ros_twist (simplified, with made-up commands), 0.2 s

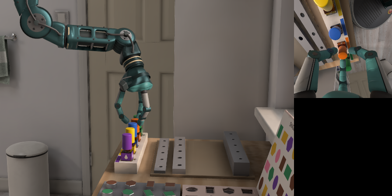R 438 -151 98, -1 4 -100, -16 99 4, 34, tips 0 -25 153, 22 13 152, -22 13 153. Base. Camera -171 -1321 422, 48 86 -19, 87 -49 0

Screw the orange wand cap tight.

twist: {linear: {x: 0.002, y: 0.001, z: 0.001}, angular: {x: 0.00, y: 0.01, z: 1.91}}
gripper: {position: 0.034}
thumb: {thumb_x: 0.000, thumb_y: 0.000, thumb_z: 0.000}
index: {index_x: 0.000, index_y: 0.000, index_z: 0.000}
middle: {middle_x: 0.000, middle_y: 0.000, middle_z: 0.000}
cmd_vel: {linear: {x: 0.000, y: 0.000}, angular: {z: 0.00}}
